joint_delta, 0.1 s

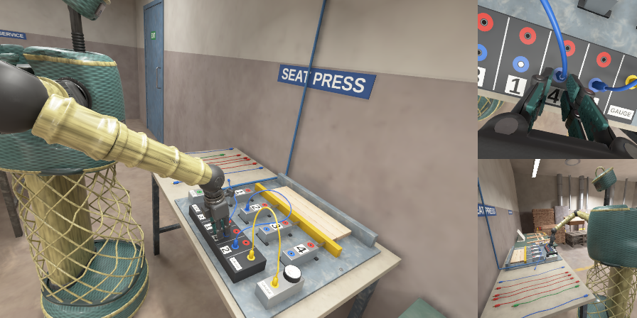R joints 120 61 36 111 -90 -45 14, 702 -382 86, 23 14 -96, 51 -86 0, 24. Torso joints 716. Base. Camera 688 -1067 649, 6 92 -38, 99 -1 12

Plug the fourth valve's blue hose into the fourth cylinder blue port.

R526506499508515481492500 B500500500
